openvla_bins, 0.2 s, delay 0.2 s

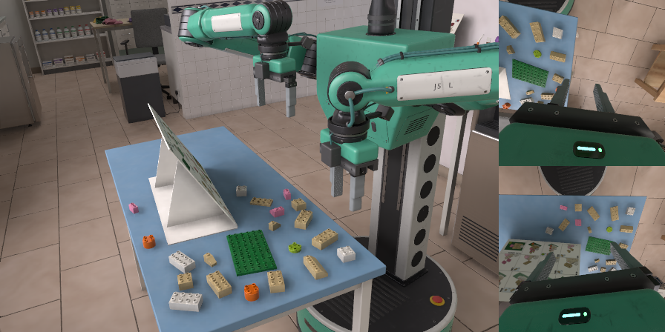R 64 -149 1043, 6 90 43, 56 33 -76, 110. L 179 57 778, 7 90 44, 39 38 -84, 48. Base. Camera 645, -6 -90 -43

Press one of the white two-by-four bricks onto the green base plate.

128 128 128 128 128 128 255 91 149 138 129 144 136 112 128 128 128
